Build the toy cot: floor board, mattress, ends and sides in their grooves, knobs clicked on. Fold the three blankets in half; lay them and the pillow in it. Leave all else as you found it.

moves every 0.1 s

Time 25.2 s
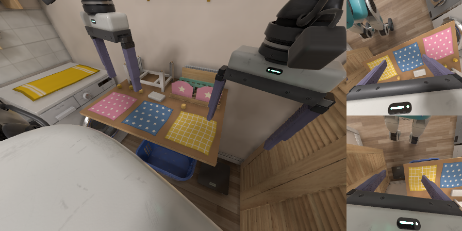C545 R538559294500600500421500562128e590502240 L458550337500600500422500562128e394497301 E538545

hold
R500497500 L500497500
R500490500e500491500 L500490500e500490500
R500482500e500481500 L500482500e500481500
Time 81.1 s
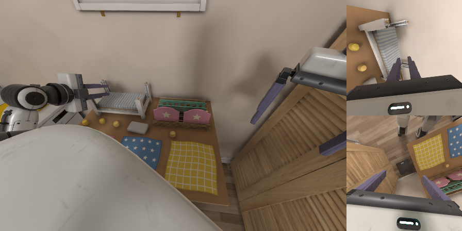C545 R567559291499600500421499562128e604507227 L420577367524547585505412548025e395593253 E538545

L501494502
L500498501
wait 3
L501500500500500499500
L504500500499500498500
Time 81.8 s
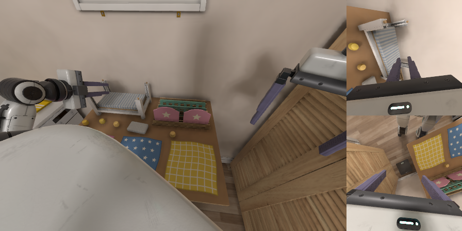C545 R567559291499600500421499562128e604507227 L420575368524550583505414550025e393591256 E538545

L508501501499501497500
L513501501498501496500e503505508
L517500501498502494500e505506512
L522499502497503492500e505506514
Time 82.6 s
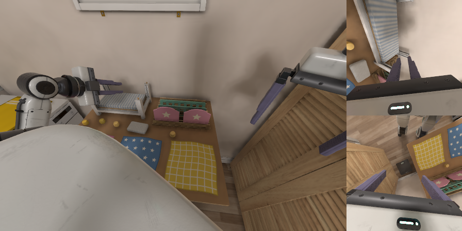C545 R567559291499600500421500562128e604507227 L438575369540551576491419558025e397594267 E538545

L538495497492505489500e509504526
L539492495492505489500e510503529
L541491493491506490500e511502530
L546490494493509491500e512500532
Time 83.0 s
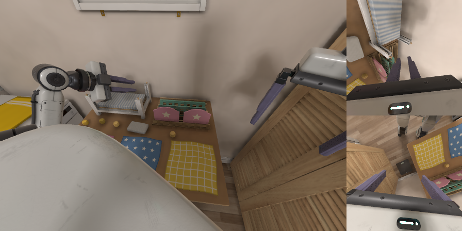C545 R567559291499600500421500562128e604507227 L456572367554552566484429569025e401596280 E538545

L552489494496512492500e514500531
L555488492497515494500e515499531
L556487490498516495500e516496532
L556486487498516496500e517494532
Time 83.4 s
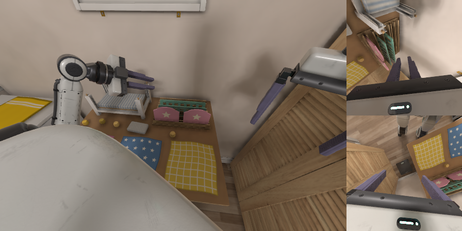C545 R567559291499600500421500562128e604507227 L479567364571549550492435575025e407595294 E538545

L554486483499516497500e517492532
L551486480499517498500e516489531
L549486478499517500500e516486531
L545487476499516501500e516483530
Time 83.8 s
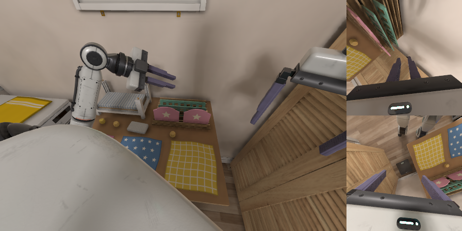C545 R567559291499600500421500562128e604507227 L502561355582549530510437577025e414589308 E538545

L541490474499515503500e515482529
L537492474499514504500e514479528
L532494475499513505500e512476526
L526498476499511507500e511474524
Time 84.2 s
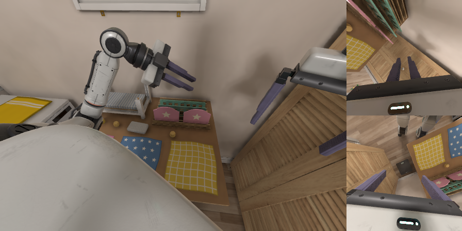C545 R567559291499600500421500562128e604507227 L519557344583555511530440574025e420579321 E538545

L521501479499510508500e509472521
L517503481499508509500e507470519
L512505485500507510500e505469517
L506507489500505511500e501470514
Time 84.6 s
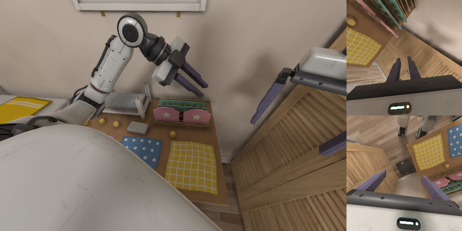C545 R567559291499600500421500562128e604507227 L526558337576566502546445570025e424566330 E538545

L501509493499502511500e499468511
L498510497499500512500e499468510
L494510501499499512500e498469508
L490510504498497511500e494470504
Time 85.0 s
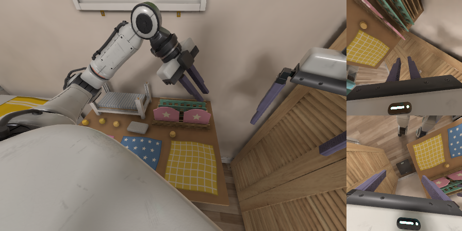C545 R567559291499600500421500562128e604507227 L526563334561580499557457570025e423552334 E538545

L487509507498495511500e492472502
L484509509498494510500e492473500
L482509511498493510500e491475499
L480507513498492509500e490476498
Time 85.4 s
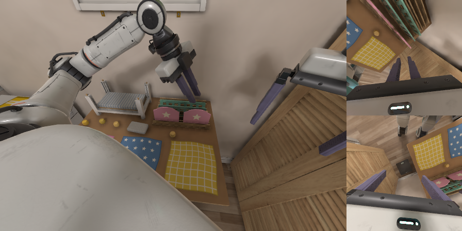C545 R567559291499600500421500562128e604507227 L519567338547588501557468576025e420540334 E538545

Re500499500 L479506514497491508500e489479496
Re500499501 L478506513497491508500e489481495
L477506513497490507500e490482494
L477505513496490506500e488485493
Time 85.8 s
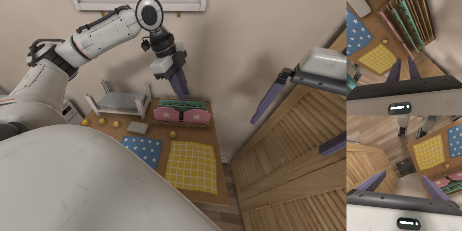C545 R567559291499600500421500562128e604508227 L509570344536593503548478585025e415532332 E538545

L478504512496490505500e488488493
L478503511496490504500e489490493
L479503510496490504500e489491493
L480503509496490503500e490493493
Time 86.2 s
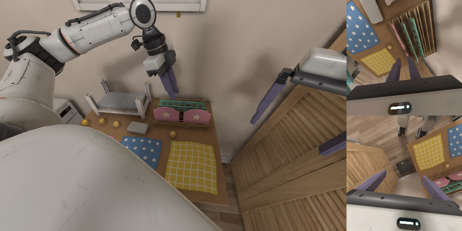C545 R567559291499600500421499562128e604508227 L500572349530595502536487593025e410527329 E538545

L481503508496491503500e490494493
L483503507497492502500e492496494
L485503505497492502500e492495494
L486503504496493501500e494496495
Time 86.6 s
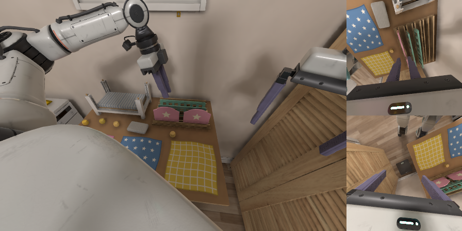C545 R567559291499600500421499562128e604507227 L492573352527596501523493597025e406525326 E538545

L488502504497494501500e495498496
L489502503497495501500e495499496
L491502502498495500500e495499496
L493502502498496500500e496499497
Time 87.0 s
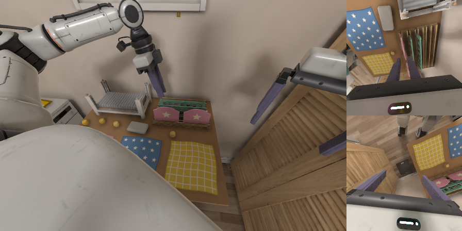C545 R567559291499600500421499562128e604508227 L487574353526597498515498599025e403525324 E538545

L494501502498497500500
L495501501499498501500
L497501500499499501500
L499500500500499500500
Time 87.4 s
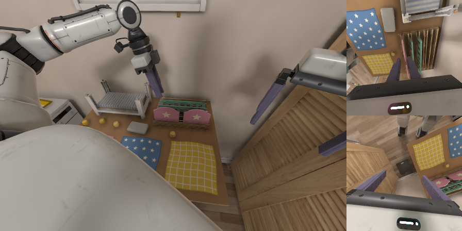C545 R567559291499600500421499562128e604508227 L485574354525597497512500599025e402525323 E538545

hold
L500500500500500500500
hold
hold
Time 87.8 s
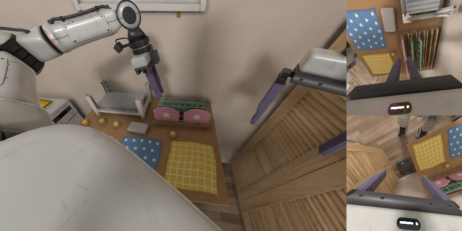C545 R567559291499600500421499562128e604508227 L485574354526597497511500599025e402525323 E538545

L502504500
L504508500
L507513500
L508517499500500500497
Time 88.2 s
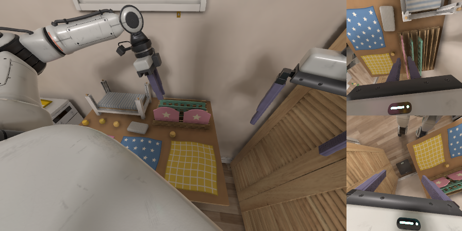C545 R567559291499600500421499562128e604508227 L487578354525597497511500599025e403525324 E538545

L509522499
L509526499
L507528499e503501502
L505527499
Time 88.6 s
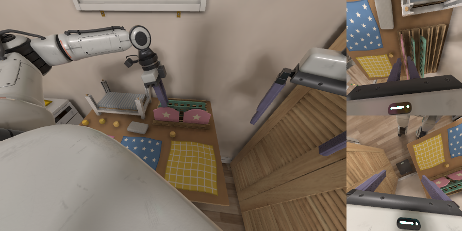C545 R567559291499600500421500562128e604508227 L490589353525597497511500599022e404526325 E538545

L503524500
L501521500
L501515500
L500510500
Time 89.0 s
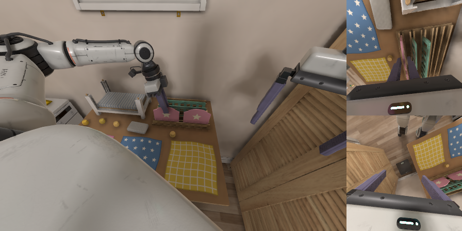C545 R567559291499600500421500562128e604507227 L491598353525597497511500599022e405527326 E538545

L500505500
hold
hold
L500500500500500500478
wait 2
